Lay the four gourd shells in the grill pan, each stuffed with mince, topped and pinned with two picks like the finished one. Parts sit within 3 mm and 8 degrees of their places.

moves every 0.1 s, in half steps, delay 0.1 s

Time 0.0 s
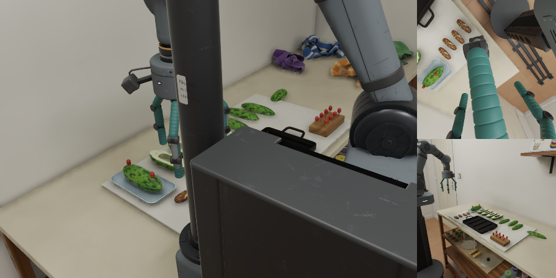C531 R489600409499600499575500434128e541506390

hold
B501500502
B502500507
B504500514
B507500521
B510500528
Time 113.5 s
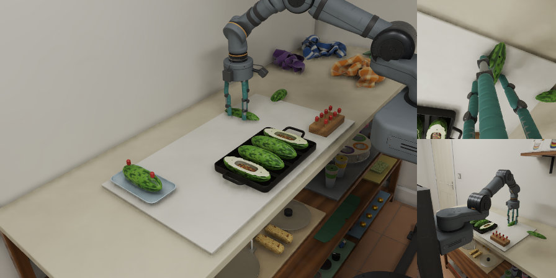C531 R523657565500600500465500594058e568555541

hold
R500486500
R500476498500502500500
R500474492500512500500
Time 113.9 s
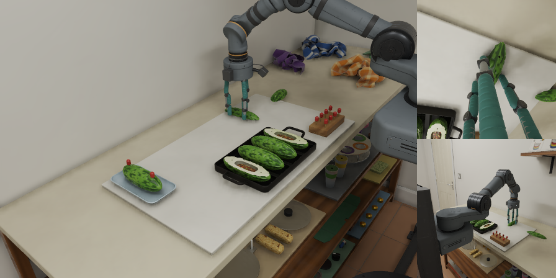C531 R523656565500600500465500594057e568554541

R501478485500522500500
R499480476500530500500
R500484469500536500500
R501486465500538500500
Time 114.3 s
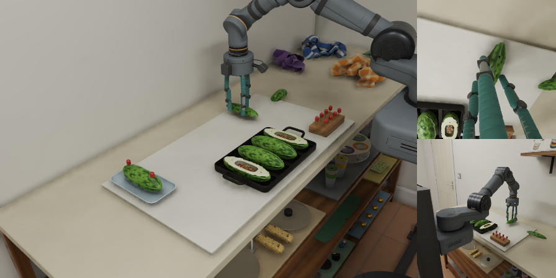C531 R523651562500600500478500598057e569550539

R501488465500538500500
R501490465500538500500
R499490465500538500500
R501490463500538500500
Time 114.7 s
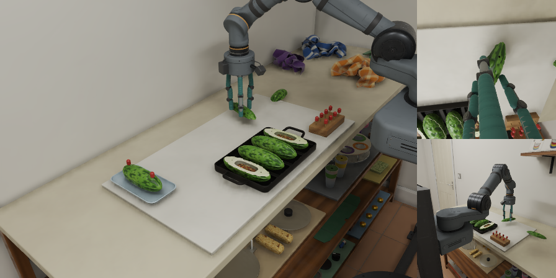C531 R523649556500600500503500600057e570545534

R501492463500538500500
R501492463500538500500
R499492464498538500500
R501492463498538500500
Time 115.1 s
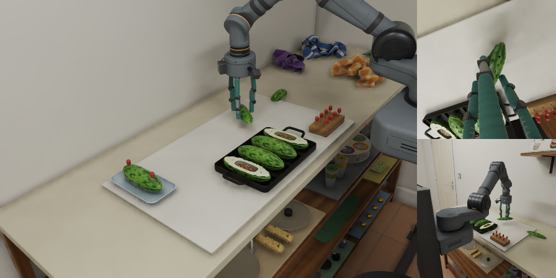C531 R523647547500600501535499594057e570542530

R501492465500538500500
R501494465500538500500
R501494463500538500500
R501492463500538500500
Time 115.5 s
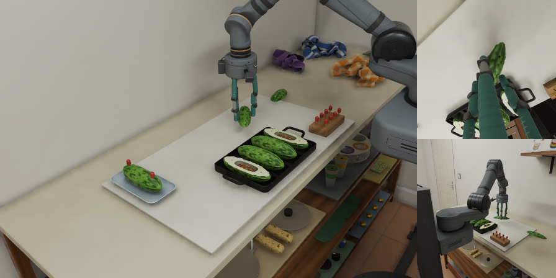C531 R524645539500600500560500580057e571539525

R501492463500536500500
R501494463500536500500
R501494463500538500500
R501494465500538500500
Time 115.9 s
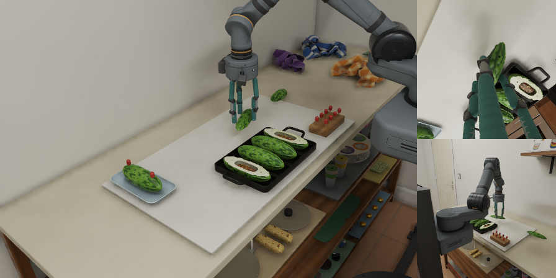C531 R524644531500600500580500560057e571536520

R501492465500538500500
R501492463500538500500
R499492464500538500500
R501494463500538500500
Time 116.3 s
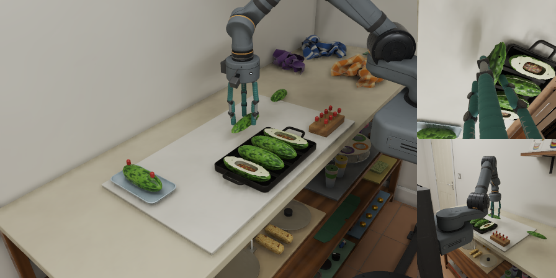C531 R524643525500600500592500539057e571534516

R501494463500538500500
R501494463500538500500
R501492465498538500500
R501494465498538500500e506498487
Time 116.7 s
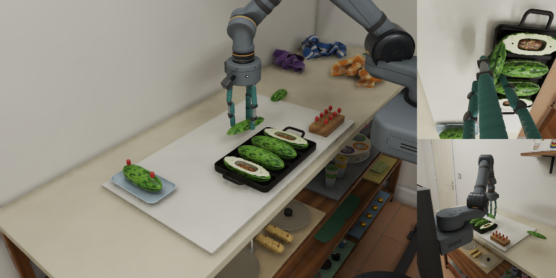C531 R524641517500600501599500511057e571532511

R501494465500538500500
R501492463500538500500
R501492463500538500500
R501494463500538500500
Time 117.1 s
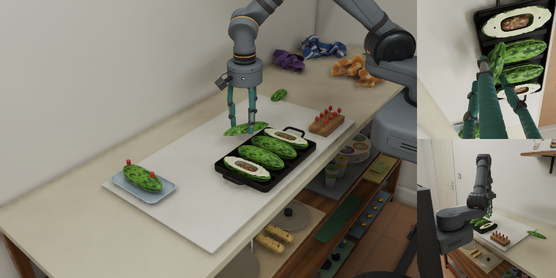C531 R524639508500600500598500479057e572531507

R501494463500538500500
R501494463500538500500
R501494463500538500500
R499494464500538500500
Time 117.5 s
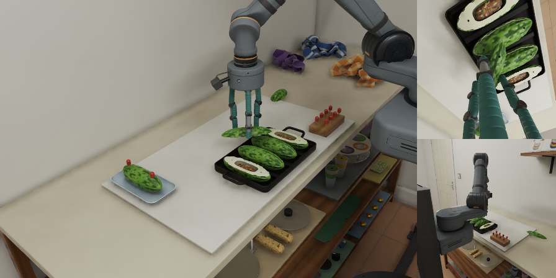C531 R525638500500600500588500452057e572529503

R499496464500538500500
R501498463500538500500
R501498463500538500500
R501500463500538500500
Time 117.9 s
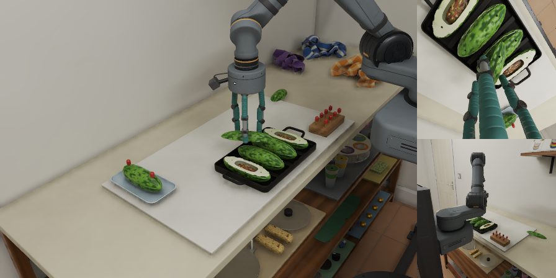C531 R525637492500600500570500429057e572528498

R501502465500538500500
R500508471500538500500
R502510477498536500500
R501512485498530500500
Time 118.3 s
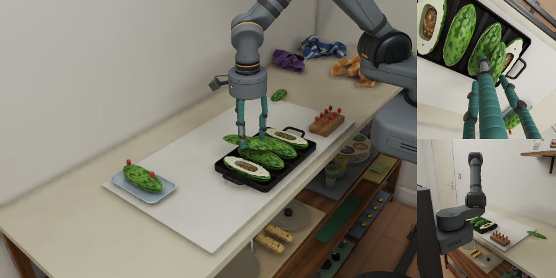C531 R525638486500600500551500414057e571528494

R501508494500522502500
R500504498500512502500
R500500500500504500500
hold
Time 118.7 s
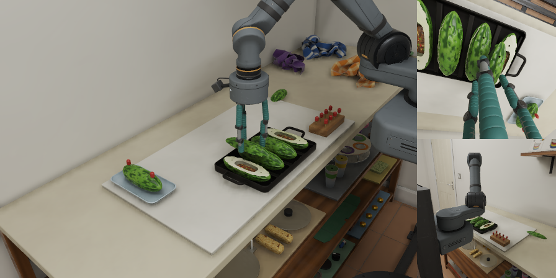C531 R525640483500600500532500405057e570529493

hold
R497512482
R495524464
R493528454
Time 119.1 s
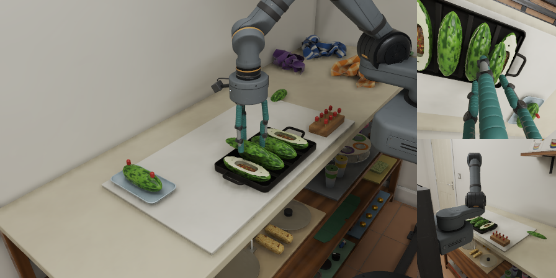C531 R525641482500600500531500405057e569530492

R492526461
R495526476
R500528492
R500520500
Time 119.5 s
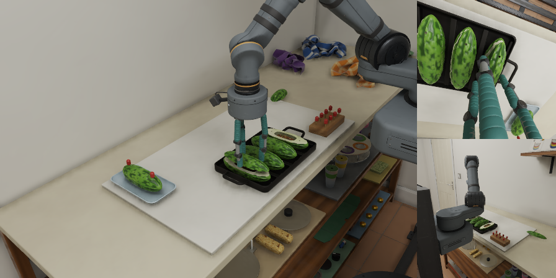C531 R524647474501600500531500405057e565533486

R500510502
R500504500
hold
hold
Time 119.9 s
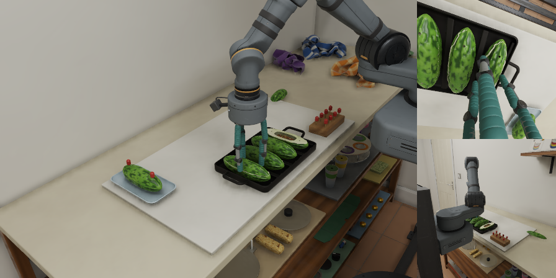C531 R524650474500600500531500405057e564535486

R500502500500502500521
hold
hold
R500500500
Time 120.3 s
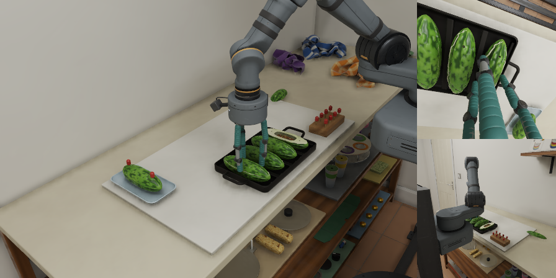C531 R524650474500600500531500405061e564535486

hold
hold
R500490500
R500470500
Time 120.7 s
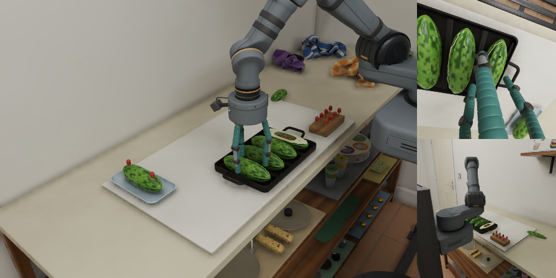C531 R524650474500600500531500405078e564535486

R505458513500496500500
R513456536500492500500
R521464565498490500500
R529476588498486500500
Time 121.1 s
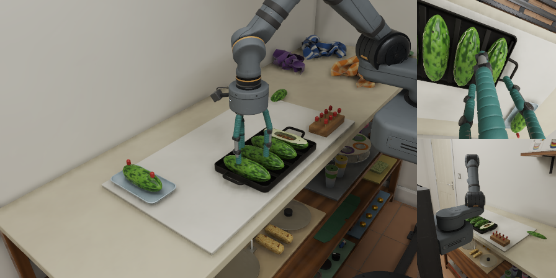C531 R525642477500600500533500406078e568530489

R534488601498484500500
R535496603498484500500
R536500601498484500500
R536500603498484500500
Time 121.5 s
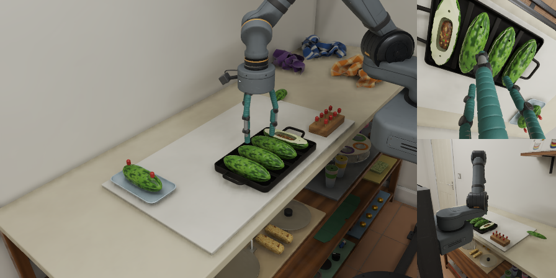C531 R531639495499600498542499409078e576526502

R535500603498484502500
R535500603498484502500
R535500603498484500500
R535500603498484500500
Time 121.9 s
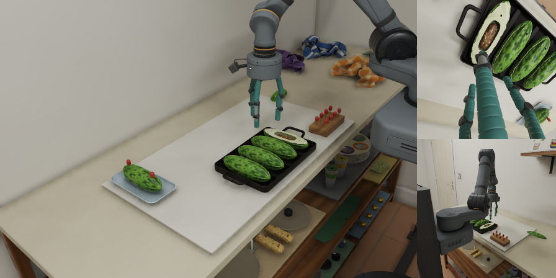C531 R539639520497600496554498416078e584525516

R536500603498484502500e534510561
R536500601498484502500e534512559
R536500601498484502500e530514557
R535500603498484502500e526514558
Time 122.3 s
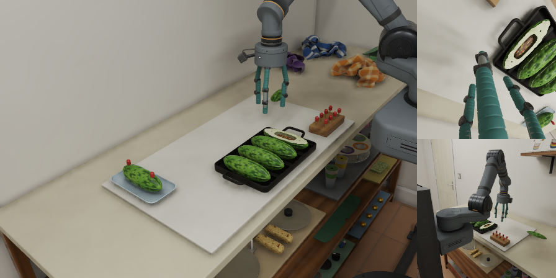C531 R547639542497600494564497423078e591527529

R535502603500484502500e526518558
R535500603500484502500
R536500603498486502500
R535500603498486502500
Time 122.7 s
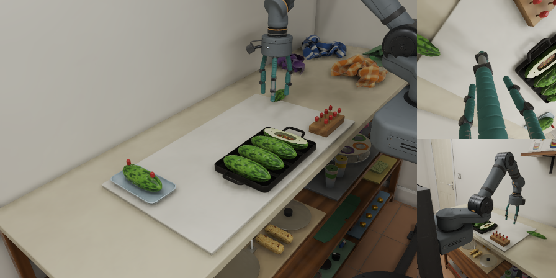C531 R553639561496600492572498430078e596531542

R535502603500484502500
R534502601500484502500
R534508601500484502500
R534518599499484504500
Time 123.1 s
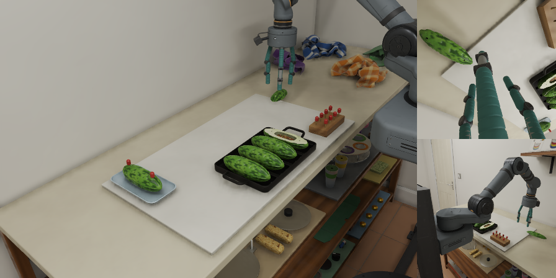C531 R561639586495599490580498440078e600538555

R529532588499484504500
R523544567501484504500
R512546540500486502500
R504538520502490502500
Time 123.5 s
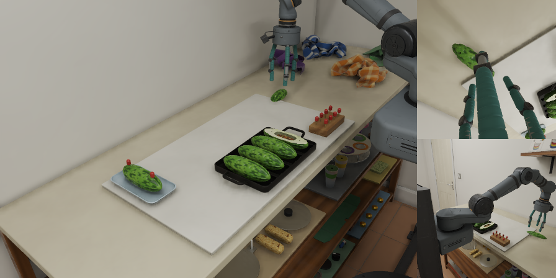C531 R568645605493599488587500450078e602551567

R499524506502492502500
R500510500
hold
hold
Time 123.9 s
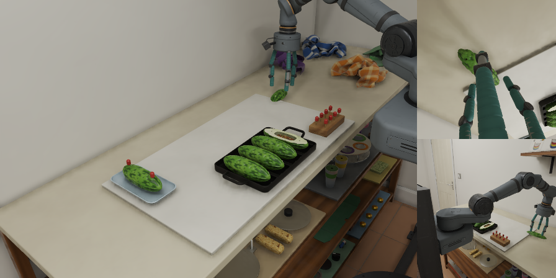C531 R569651607493599488590501456078e602556570

hold
R494508503504500501500
R491518504508498500500
R492524502
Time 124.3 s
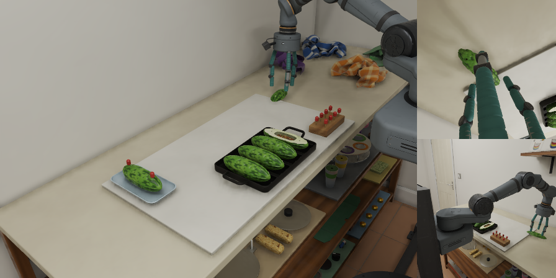C531 R568651608493599489590502456078e602556569

R494526499
R498528498
R498526498
R498520498
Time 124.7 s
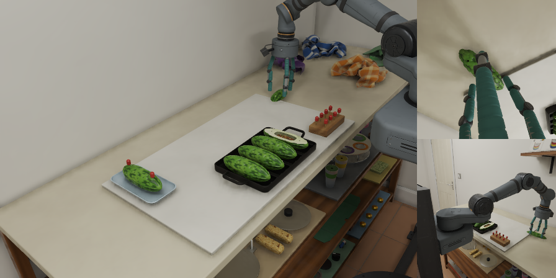C531 R567656608493599492590502456078e600558569

R498512498
hold
hold
hold
